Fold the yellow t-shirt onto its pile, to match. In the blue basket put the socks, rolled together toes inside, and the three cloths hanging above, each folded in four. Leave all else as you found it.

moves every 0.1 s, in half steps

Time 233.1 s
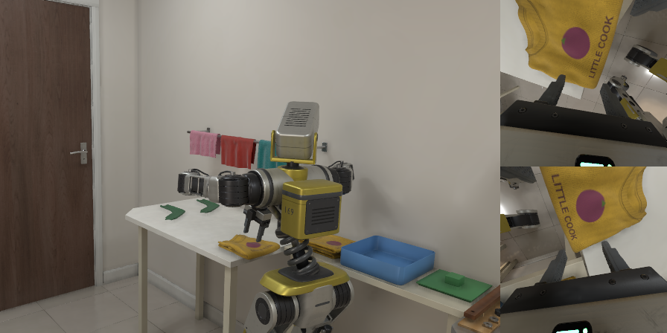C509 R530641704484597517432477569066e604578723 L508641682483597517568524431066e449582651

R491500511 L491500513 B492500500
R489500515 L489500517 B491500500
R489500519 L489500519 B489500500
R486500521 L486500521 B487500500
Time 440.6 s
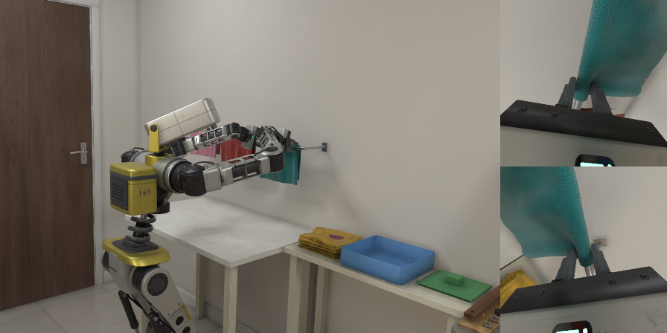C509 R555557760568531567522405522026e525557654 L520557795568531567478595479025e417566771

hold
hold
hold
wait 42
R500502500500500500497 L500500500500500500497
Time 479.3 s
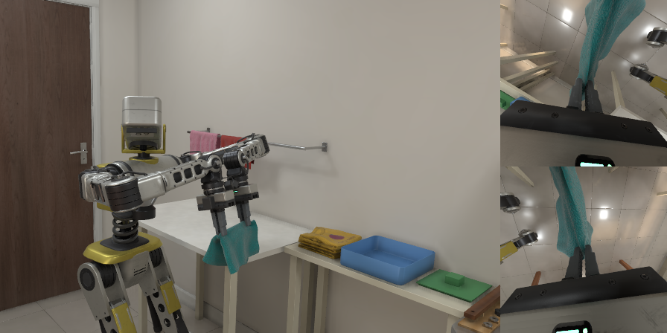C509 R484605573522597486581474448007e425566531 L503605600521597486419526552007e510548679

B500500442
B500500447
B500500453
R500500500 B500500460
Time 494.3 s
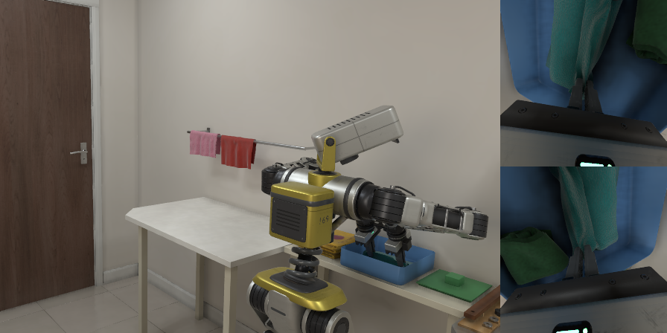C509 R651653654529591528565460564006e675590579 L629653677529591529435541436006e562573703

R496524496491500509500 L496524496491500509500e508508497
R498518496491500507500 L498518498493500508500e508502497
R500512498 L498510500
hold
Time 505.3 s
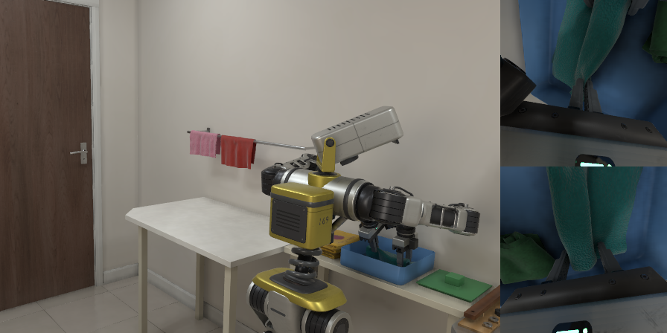C509 R656657659508599507571490570052e672589587 L633649681530590530436543437005e564568702

hold
R500500500504500496500
R500498498509500493500
R500498498509500491500
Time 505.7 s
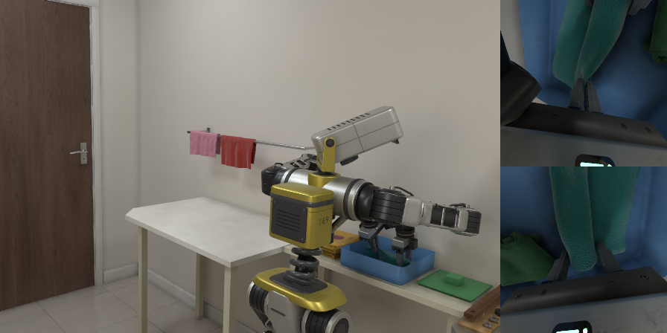C509 R656657659511599511570484569052e673589586 L633649681530590530436543437005e564568702

R500498500509500491500
hold
R500498500502500498500
hold
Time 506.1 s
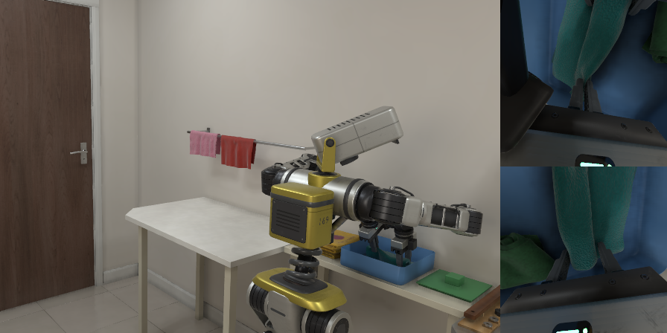C509 R656656659514598514570480569052e673589585 L633649681530590530436543437005e564568702

R500500500
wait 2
L496502496502500498500
L492504493502500496500
L491508491502500496500
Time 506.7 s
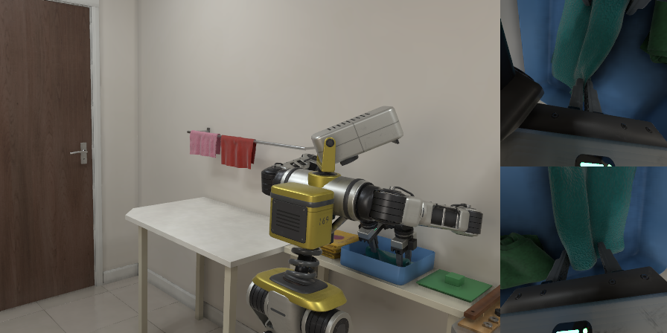C509 R656656659514598514570480569052e673589585 L633649680532590531436544437005e563569703

L489512489504500496500e506500496
L489514489
L491514491504500496500
L491518491
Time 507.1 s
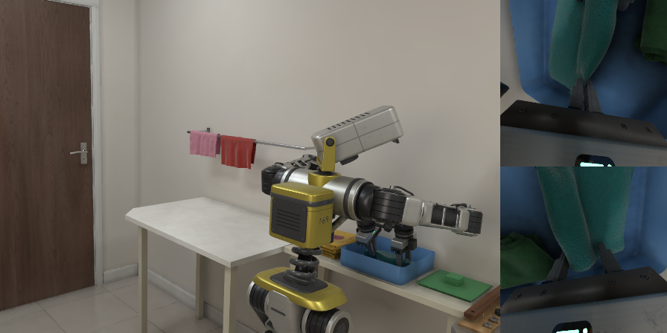C509 R656656659514598514570480569052e673589585 L630652678534588533437547438005e564570702

L494518494502500498500
L496514496
L498512498500500498500
hold
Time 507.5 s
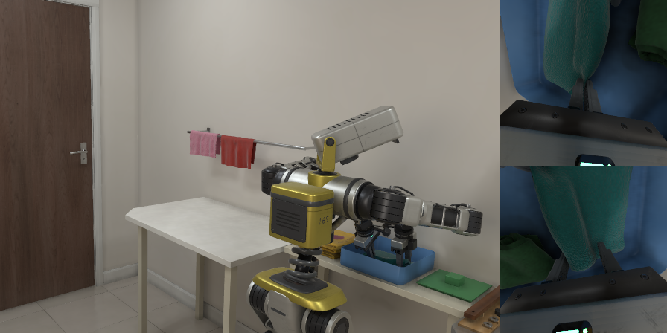C509 R656656659514598514570480569052e673589585 L629655677535587534438549439005e565572702

hold
hold
R504494504496500504510 L500500500
R509488509489500509532
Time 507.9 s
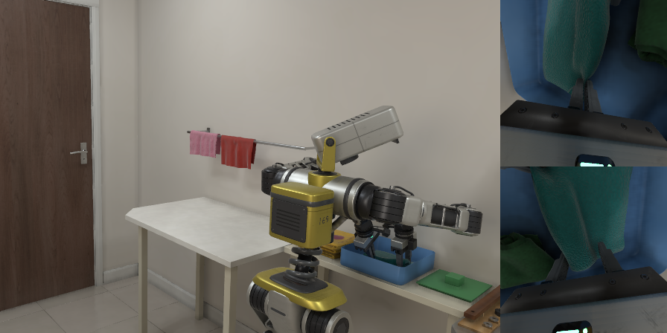C509 R656656659514598513570481569062e673589585 L629655677535587534438549439005e565572702

R513488515487500513500
R517494519487500515522
R522496522487500513500
R526496524489500513504
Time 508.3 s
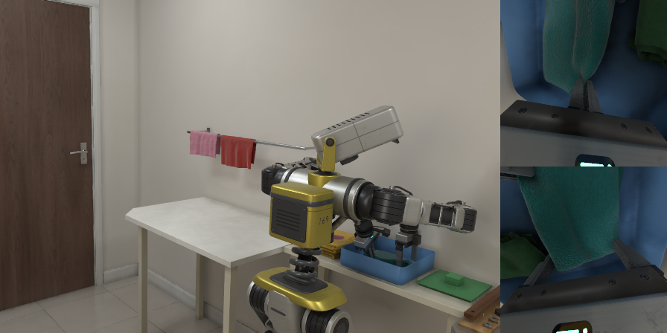C509 R660654663504600503571495570106e671588591 L629655677535587534438549439005e565572702

R519500519491500511500
R511506511493500508500
R504512504494500506500
R502516500494500506500
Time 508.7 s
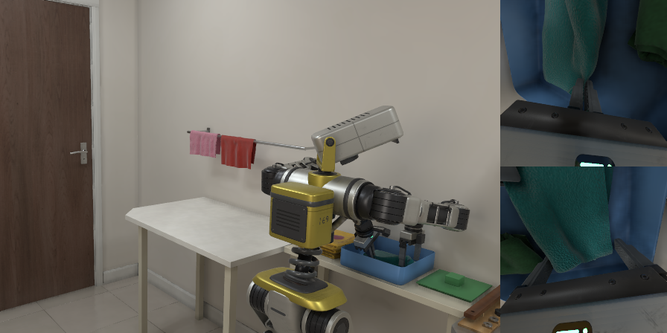C509 R663655666497600497571504570110e668589596 L629655677535587534438549439005e565572702

R500518500494500506500
R500516500
R500510500
R500504500500500500500
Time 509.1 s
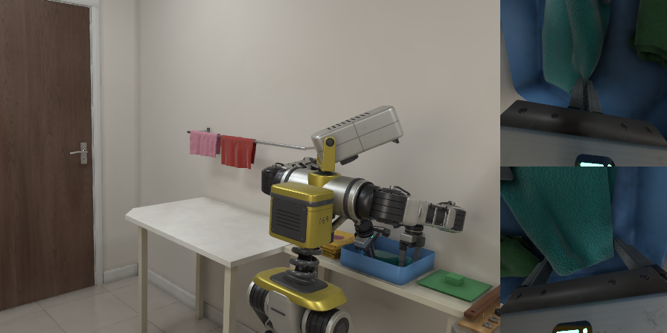C509 R662658665494600494571508570110e666591598 L629655677535587534438549439005e565572702

hold
hold
R500500500500500500493
R498498498500500500490
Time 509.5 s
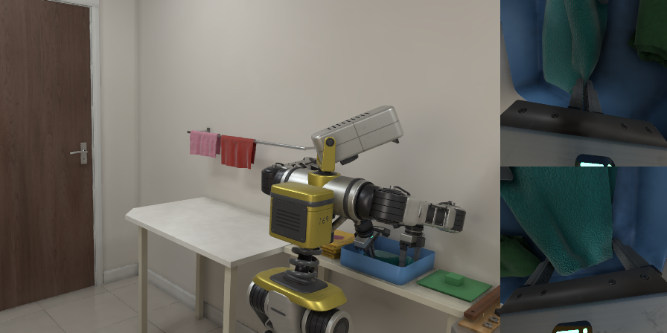C509 R662658665494600494571509570100e666591598 L629655677535587534438549439005e565572702

R496500496500500500495
R496500496500500500490
R496502496500500500494e504494496
R496502496500500500497
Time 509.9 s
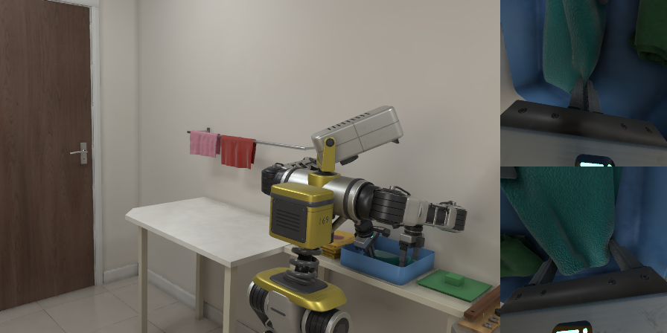C509 R661658664494600494571509570092e667590597 L629655677535587534438549439005e565572702

R496500496
R494500496500500500490
R496500494
R496502494500500500493
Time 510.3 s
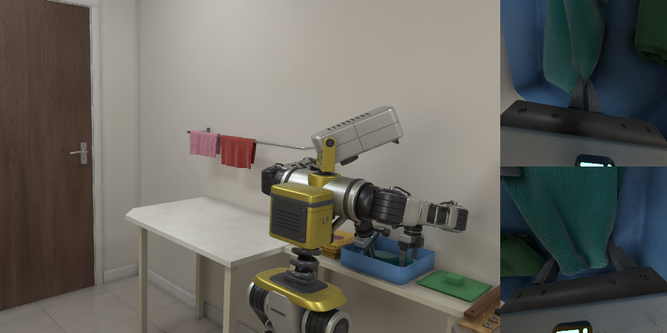C509 R661658664494600494571509570082e668590596 L629655677535587534438549439005e565572702

R494502496
R494502498
R496500498
hold
